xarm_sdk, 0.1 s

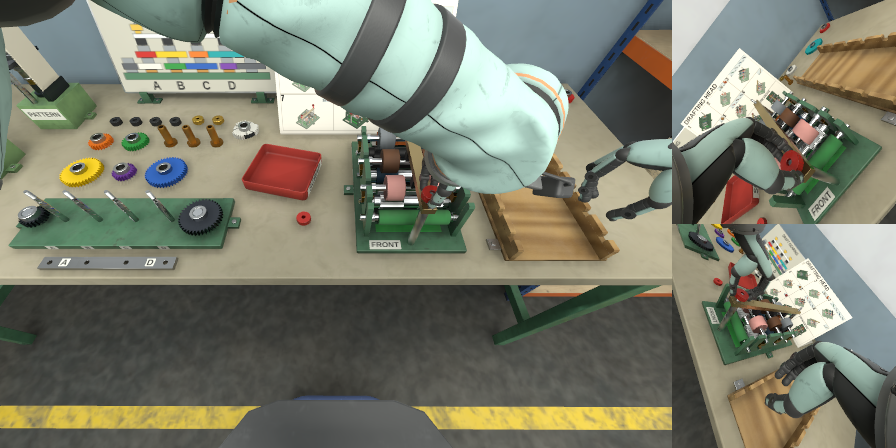R 413 -343 192, 0 0 -100, 91 42 0, 21, tips 13 22 104, 18 56 105, 3 56 105. L 462 -145 156, -1 0 -100, -99 10 1, 22, tips 13 -21 105, 18 -56 106, 3 -54 106. Base. Head 0 42. Camera 196 -3 462, 56 0 -83, 0 -100 0
right.set_servo_cartesian([412.7, -343.0, 191.8, -179.8, 0.0, 114.9])
right.set_gripper_position(226)
right.move_thumb(12.7, 22.2, 104.2)
right.move_index(18.2, 56.2, 105.4)
right.move_middle(3.4, 56.4, 105.0)
left.set_servo_cartesian([461.6, -144.6, 156.2, 179.6, 0.2, -95.9])
left.set_gripper_position(229)
left.move_thumb(12.7, -21.0, 104.5)
left.move_index(17.9, -56.3, 105.5)
left.move_middle(3.1, -54.3, 105.6)
base.move(0.0, 0.0, 0.0)
head.move(0.1, 42.0)

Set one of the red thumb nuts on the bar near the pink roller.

right.set_servo_cartesian([412.8, -343.0, 191.7, -179.8, 0.0, 114.9])
right.set_gripper_position(228)
right.move_thumb(12.8, 21.8, 104.2)
right.move_index(18.1, 56.0, 105.4)
right.move_middle(3.5, 56.1, 105.0)
left.set_servo_cartesian([461.7, -144.7, 153.6, 179.6, 0.2, -103.9])
left.set_gripper_position(71)
left.move_thumb(13.8, -31.9, 102.2)
left.move_index(16.9, -48.5, 103.6)
left.move_middle(3.3, -50.7, 104.5)
base.move(0.0, -0.1, 0.0)
head.move(0.0, 41.9)
